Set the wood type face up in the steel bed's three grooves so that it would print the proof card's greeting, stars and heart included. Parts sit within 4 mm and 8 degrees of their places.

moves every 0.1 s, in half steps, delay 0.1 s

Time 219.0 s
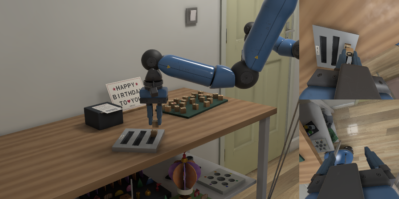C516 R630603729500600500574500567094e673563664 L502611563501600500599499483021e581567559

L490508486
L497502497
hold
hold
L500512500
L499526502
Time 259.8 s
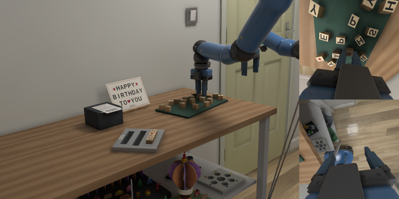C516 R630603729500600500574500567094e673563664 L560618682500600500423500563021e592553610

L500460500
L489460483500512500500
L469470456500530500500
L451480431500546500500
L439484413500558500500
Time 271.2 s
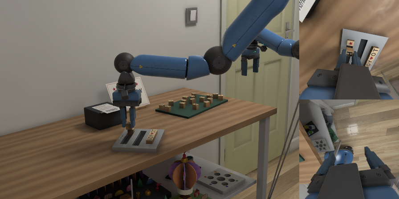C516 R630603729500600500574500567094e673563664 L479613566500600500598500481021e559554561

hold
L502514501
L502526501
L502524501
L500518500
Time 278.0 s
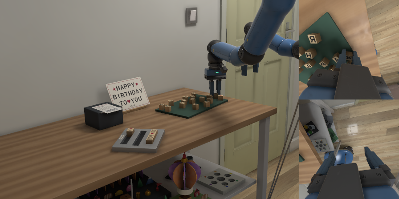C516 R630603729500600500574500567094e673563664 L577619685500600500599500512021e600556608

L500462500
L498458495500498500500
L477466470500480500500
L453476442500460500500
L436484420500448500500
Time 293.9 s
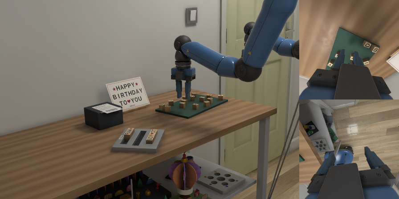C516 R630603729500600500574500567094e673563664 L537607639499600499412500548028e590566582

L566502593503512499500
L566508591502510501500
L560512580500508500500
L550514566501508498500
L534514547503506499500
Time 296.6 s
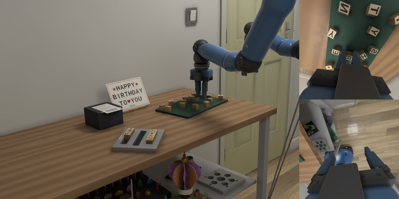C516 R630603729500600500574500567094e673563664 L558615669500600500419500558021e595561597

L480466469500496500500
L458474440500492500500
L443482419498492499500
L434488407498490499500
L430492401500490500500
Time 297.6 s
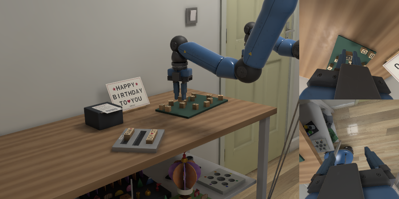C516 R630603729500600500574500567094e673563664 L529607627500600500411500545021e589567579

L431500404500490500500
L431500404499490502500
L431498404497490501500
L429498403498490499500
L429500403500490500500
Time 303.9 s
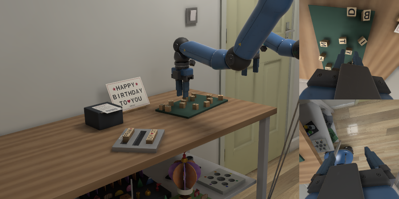C516 R630603729500600500574500567094e673563664 L535612659500600500433500574028e584558596

L500514500
L500530500
L501532498
L501524498
L500516500
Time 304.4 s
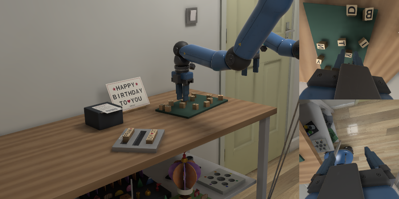C516 R630603729500600500574500567094e673563664 L535617659500600500433500574028e585558596

L500508500500500500472
hold
hold
hold
L500498500
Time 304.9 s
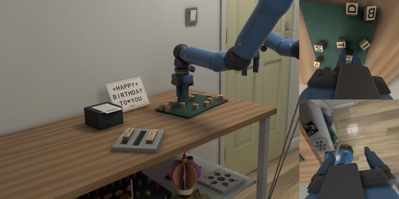C516 R630603729500600500574500567094e673563664 L535619659500600500433500574021e584558596

L500486500
L500472500
L501462498
L498460493
L482464468500496500500
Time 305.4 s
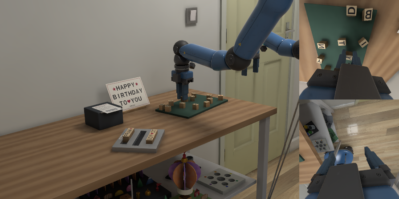C516 R630603729500600500574500567094e673563664 L535614659500600500433500574021e585559596

L466474438500490500500
L455482415500484500500
L447488401500482500500
L445494396500482500500
L447496397498484499500
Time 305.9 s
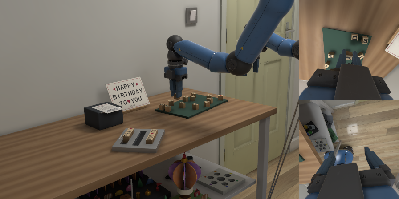C516 R630603729500600500574500567094e673563664 L525607642500600501426499567021e583562587

L446498399498484499500
L444500398498482499500
L444500398499482502500
L444498398499482502500
L444498398500482500500
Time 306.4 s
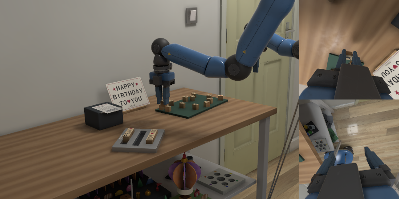C516 R630603729500600500574500567094e673563664 L510607613500600500416500554021e579564576

L444500398500484500500
L444500398497484501500
L446500399497482501500
L446500399500482500500
L446502399500484500500
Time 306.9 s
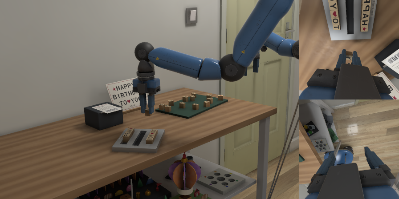C516 R630603729500600500574500567094e673563664 L495607585500600500408500539021e571562567

L444504398499484502500
L445510401497482501500
L452516412498484499500
L462518426499488502500
L474518450499492502500
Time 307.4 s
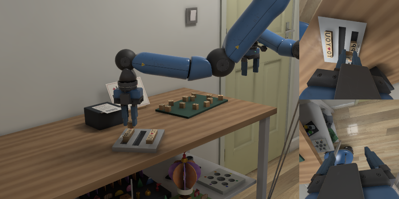C516 R630603729500600500574500567094e673563664 L480609557501600500403501523021e559554557

L485516471500494500500
L492508486
hold
hold
hold
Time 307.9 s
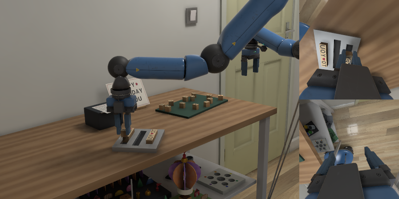C516 R630603729500600500574500567094e673563664 L476613549500600500402500519021e555551554

hold
hold
L502512501
L501524503
L499524502
L500518500
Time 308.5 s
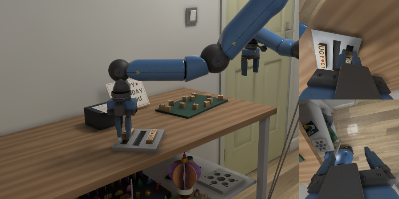C516 R630603729500600500574500567094e673563664 L476616550500600500402500519021e555551554

L500516500
L500514500
L501510503
L502506505
hold
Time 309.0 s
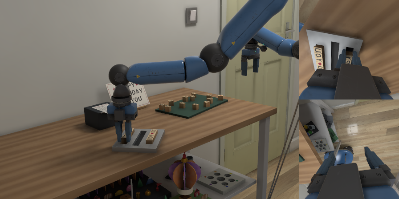C516 R630603729500600500574500567094e673563664 L476620550500600500402500519021e555550554

hold
hold
L500500500500500500510
L500500500500500500507
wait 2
L500488500
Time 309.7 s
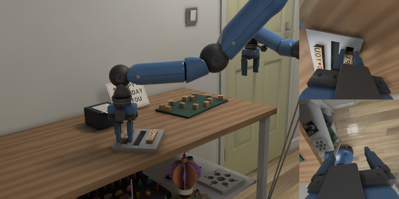C516 R630603729500600500574500567094e673563664 L476620550500600500402500519029e555551554

L500470500
L513462516
L534464540
L556472562
L569478577500502500500
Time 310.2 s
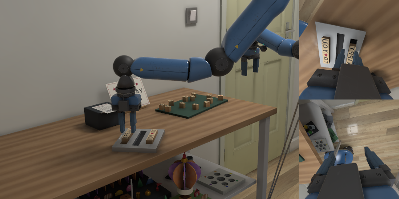C516 R630603729500600500574500567094e673563664 L481612556500600500402500519028e559554556

L575484586
L576488588500502500500
L576492588
L576496588501502498500
L576498588
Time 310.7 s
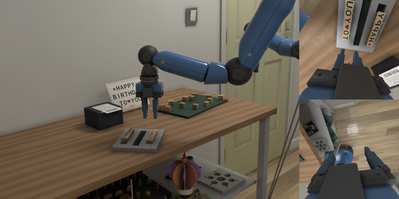C516 R630603729500600500574500567094e673563664 L501609580499600500402499520028e577565564

L576498588
L577498586501502498500
L577498586
L576498588500502500500
L576498588
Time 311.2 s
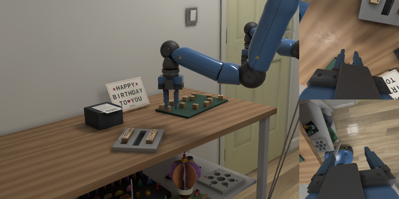C516 R630603729500600500574500567094e673563664 L522608604500600500402500522028e590569569

L576498588
L574498587503502499500
L574498587
L576498588501502498500
L576498588
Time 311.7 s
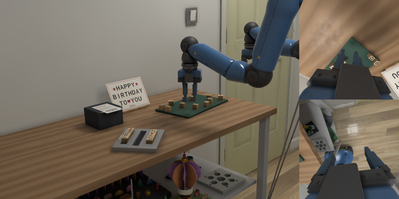C516 R630603729500600500574500567094e673563664 L543607628500600500403500524028e598570573

L574498587500502500500
L574500587
L576502588
L573502589503502499500
L573506589
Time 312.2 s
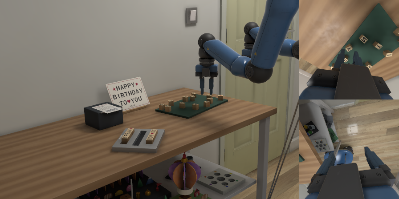C516 R630603729500600500574500567094e673563664 L564608652499600499403500525028e600568583

L570510582
L561514572500502500500
L545514555
L530512535
L516508519503500499500
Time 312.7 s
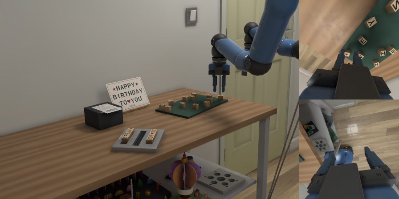C516 R630604729500600500574500567094e673563664 L580611671499600499404500526028e603564595

hold
hold
L500500500
hold
L500508500
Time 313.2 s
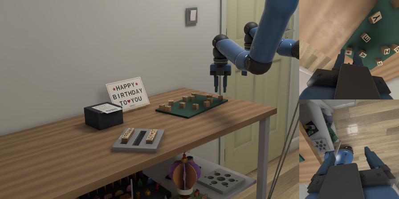C516 R630603729500600500574500567094e673563664 L582612673500600500404500526028e604563597

L500522500
L499530497500502500500
L501528498
L501522498
L500512500
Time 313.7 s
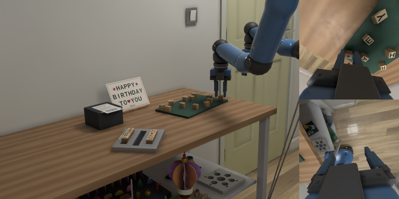C516 R630603729500600500574500567094e673563664 L582617673500600500404500527028e604564596

L500506500500500500472
hold
hold
hold
hold
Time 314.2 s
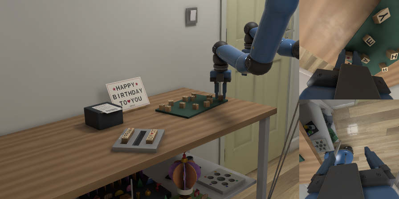C516 R630603729500600500574500567094e673563664 L582619673500600500404500527022e604564596

hold
L500492500
L500478500
L500466500
L500460500
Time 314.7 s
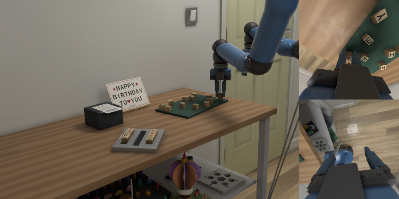C516 R630603729500600500574500567094e673563664 L581617673500600500404500527021e604564596

L487462484
L465470457500498500500
L444480432
L431488417
L427492411498498499500
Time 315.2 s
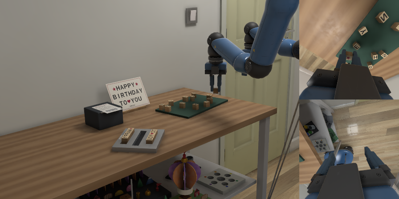C516 R630604729500600500574500567094e673563664 L572608662500600501404500526021e602566591

L425494408
L425496408
L425498408499498502500
L425498410
L425500410
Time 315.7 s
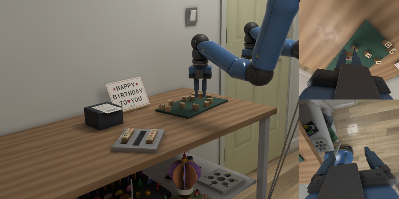C516 R630603729500600500574500567094e673563664 L552607637500600501403500525021e600570577

L423500409497498501500
L424500407
L425500408500498500500
L425500410500498500500
L423500409
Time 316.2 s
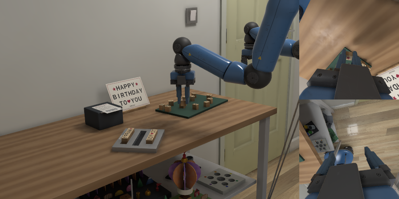C516 R630603729500600500574500567094e673563664 L531607612500600501403500523021e596570570

L423500409497498501500
L423500409
L423500409499498502500
L422500411
L422500411500498500500
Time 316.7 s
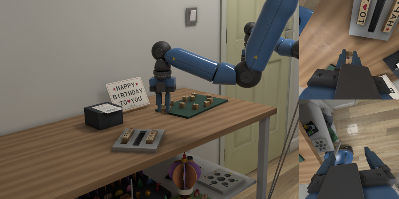C516 R630603729500600500574500567094e673563664 L512607589500600500402500522021e586568566

L423500409
L423502409499498502500
L423506409
L423510409499498502500
L429512416
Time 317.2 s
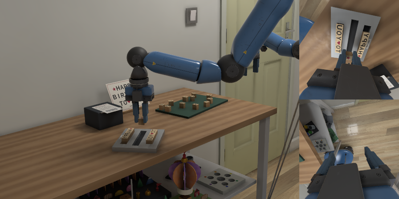C516 R630603729500600500574500567094e673563664 L488608562500600501402500520021e569561559

L437516428
L452518446497498501500
L468516465
L483510483
L494502493
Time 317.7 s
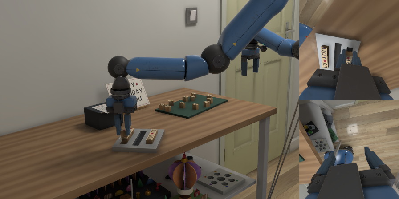C516 R630603729500600500574500567094e673563664 L476612546500600500402500519021e556551552

hold
hold
hold
L499514502
L499526502
L499524502
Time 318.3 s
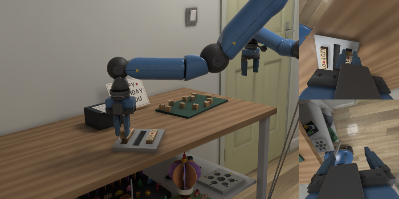C516 R630603729500600500574500567094e673563664 L475614546500600500402500519021e555550552

L500518500
L500516500
L500514500
L500510500
L500506500
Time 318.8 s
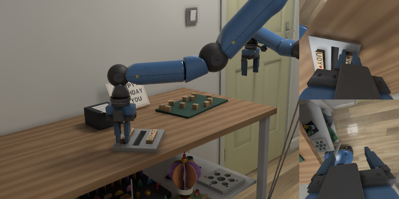C516 R630603729500600500574500567094e673563664 L475619546500600500402500519021e554550552

hold
hold
L501500498500500500510
L501500498500500500507
hold
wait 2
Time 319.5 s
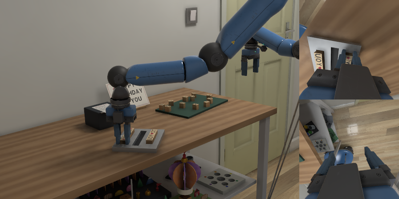C516 R630603729500600500574500567094e673563664 L475620546500600500402500519022e554549552

hold
L500496500
L500478500
L502462505500504500500
L512458530500518500500
L524464560500536500500
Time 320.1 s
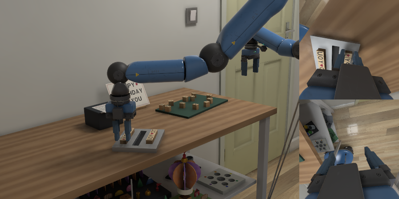C516 R630603729500600500574500567094e673563664 L475616546500600500402500520028e555550552

L531472582500548500500
L536480597501556498500
L539486602501558498500
L540492605501558498500
L540494605500558500500
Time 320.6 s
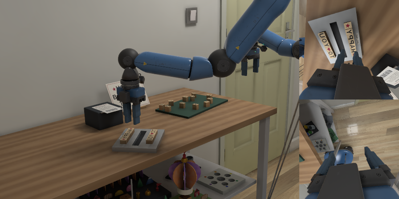C516 R630603729500600500574500567094e673563664 L483609569500600500421500561028e563557562

L539496602500558500500
L539496602501556498500
L539496602501556498500
L538496604502558501500
L538498604502558501500
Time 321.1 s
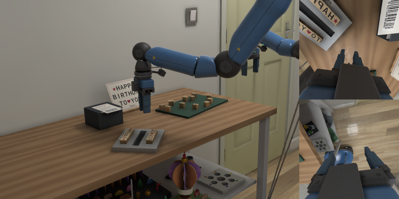C516 R630603729500600500574500567094e673563664 L494608597500600499465501594028e570560572

L541498603501556498500
L541498603501556498500
L539500602500558500500
L538506599500558500500
L533512589503550499500
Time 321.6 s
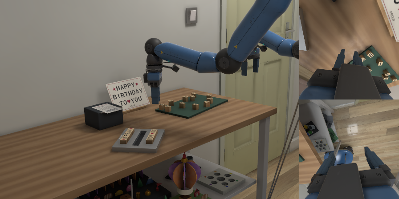C516 R630603729500600500574500567094e673563664 L504607623500600500514500599028e573558584

L528514574503542499500
L519516552500530500500
L512514532500520500500
L506508513
L501500503502502501500
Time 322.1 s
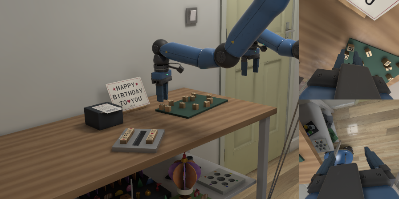C516 R630603729500600500574500567094e673563664 L512612644500600499553500585028e573555593

hold
hold
L500516500
L500530500
L500530500
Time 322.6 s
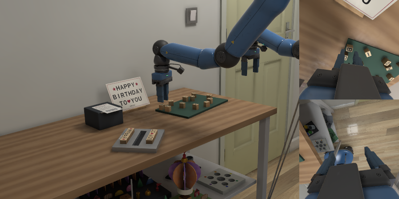C516 R630603729500600500574500567094e673563664 L512613645500600500554500584028e573555593

L500524500
L500516500
L500508500500500500472
hold
hold
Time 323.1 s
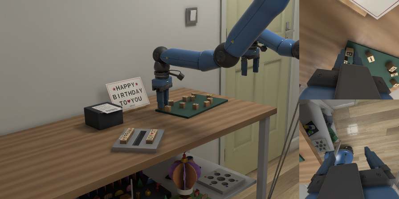C516 R630603729500600500574500567094e673563664 L512619645500600500554500584028e573554593

hold
hold
hold
hold
L503486499
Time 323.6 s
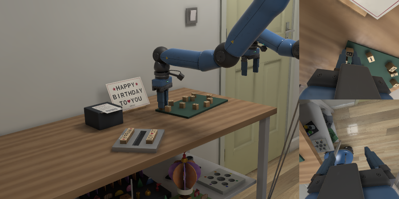C516 R630603729500600500574500567094e673563664 L512619645500600500554500584021e573554593

L503472499
L500462500
L498458495500502500500
L490462464500516500500
L480470428500534500500
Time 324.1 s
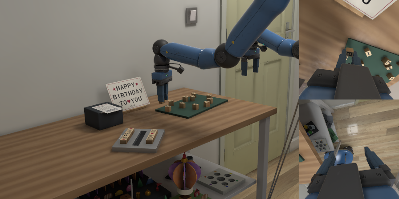C516 R630603729500600500574500567094e673563664 L512610643500600500556500583021e573555592

L473482400501546498500
L468490386498550499500
L466496380498552499500
L466498380500554500500
L467500383500554500500
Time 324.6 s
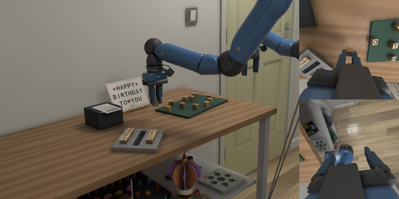C516 R630603729500600500574500567094e673563664 L503607614500600501587499550021e574560579

L467500383497554501500
L468502381497554501500
L469506384500554500500
L469514399500548500500
L475520418499540502500
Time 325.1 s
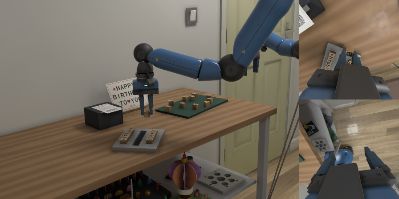C516 R630603729500600500574500567094e673563664 L494608582500600501600499502021e572562567

L485524443497530501500
L491522467498520499500
L495510485500510500500
hold
hold
